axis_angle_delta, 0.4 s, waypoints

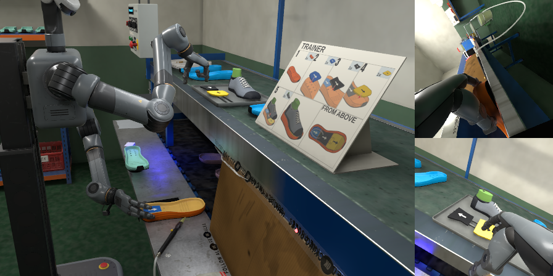R 577 24 470, 1 23 -97, 100 -1 1, 53, tips 16 -2 124, 28 93 125, 6 44 75, -13 41 66. L 326 -194 33, 98 -7 -17, 5 99 -11, 93, tips 22 -16 123, 29 -104 124, 6 -147 107, -21 -140 102. Base. Camera 121 -1433 751, 31 89 -33, 95 -32 2

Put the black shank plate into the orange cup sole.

right position: 9.7 6.8 0.1; rotation: 0.36 0.27 -0.89 9.2; gripper: 5.4; thumb: 0.0 0.0 0.0; index: 0.0 0.0 0.0; middle: 0.0 0.0 0.0; ring: 0.0 0.0 0.0
left position: 0.0 0.0 0.0; rotation: 0.98 -0.03 -0.21 0.1; gripper: 7.8; thumb: 0.4 -3.3 -0.7; index: -0.3 2.7 0.4; middle: 0.0 0.0 0.0; ring: 0.0 0.0 0.1
base: 0.0 0.0 0.0
